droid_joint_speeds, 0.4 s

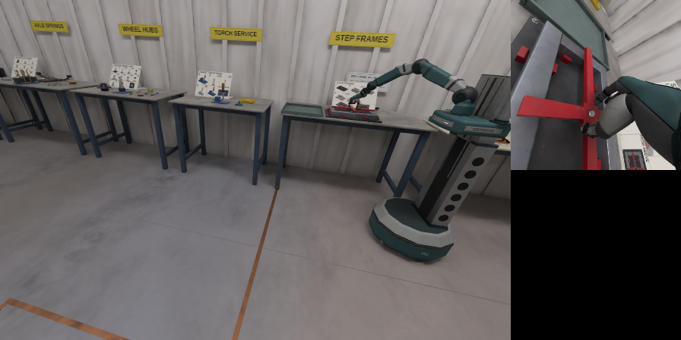R joints 52 59 65 17 -20, 526 -586 933, -11 -19 -98, 81 -59 2, 28, tips 16 17 124, 17 75 126, 6 45 63. Torso joints 675. Base. Camera 1084 1551 1313, 13 -87 -48, -98 -18 5

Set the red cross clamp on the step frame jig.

[0.00, 0.05, -0.01, -0.03, 0.00, 0.86, 0.000, 0.000, 0.000, 0.000, 0.000, 0.000, 0.000, 0.000, 0.000, 0.000, 0.000, 0.000, 0.000]
